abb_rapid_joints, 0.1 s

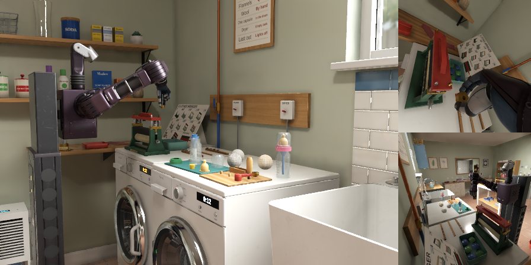R joints 122 32 -98 102 106 -60 22, 476 9 1122, -2 -1 -100, 64 76 -2, 21, tips 13 23 104, 19 55 105, 5 58 105, -8 36 47, -18 35 43. Torso joints 617. Base. Camera -329 -1773 1157, 50 86 -9, 86 -50 0
MoveAbsJ [122.2,32.2,-98.3,101.7,106.0,-59.7,21.7], vmax, fine, tool0;
g_MoveTo 20.6;
Set_thumb [13.2,23.2,104.1];
Set_index [19.4,55.0,104.6];
Set_middle [5.0,57.8,105.1];
Set_ring [-8.4,35.6,47.0];
Set_little [-18.2,34.7,42.6];
Set_torso [617.3];
Set_base [0.0,0.0,0.0];

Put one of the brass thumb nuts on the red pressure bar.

MoveAbsJ [121.7,26.0,-96.6,96.9,107.6,-59.3,19.8], vmax, fine, tool0;
g_MoveTo 5.6;
Set_thumb [12.1,36.2,101.1];
Set_index [18.8,50.1,103.5];
Set_middle [4.9,49.4,102.1];
Set_ring [-8.4,36.2,46.8];
Set_little [-17.7,34.0,43.4];
